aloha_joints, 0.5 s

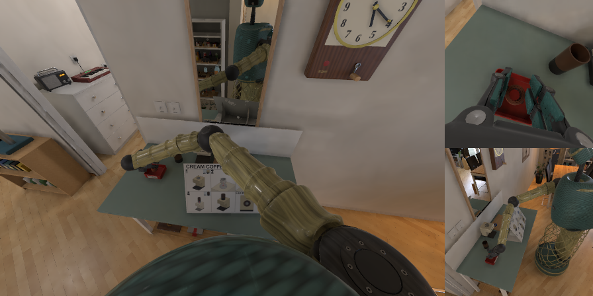R joints 81 -3 67 64 52 74 109, 898 172 849, 55 -27 -79, -44 -90 0, 37. Torso joints 777. Base. Head -21 44. Camera 126 -31 1629, 67 -26 -70, -36 -93 0
[1.408, -0.055, 1.170, 1.117, 0.899, 1.297, 1.904, 0.33, 0.777, 0.000, 0.000, 0.000, -0.372, 0.772]

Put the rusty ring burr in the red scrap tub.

[1.362, -0.080, 1.149, 1.057, 0.874, 1.259, 1.910, 0.25, 0.777, 0.000, 0.000, 0.000, -0.370, 0.771]
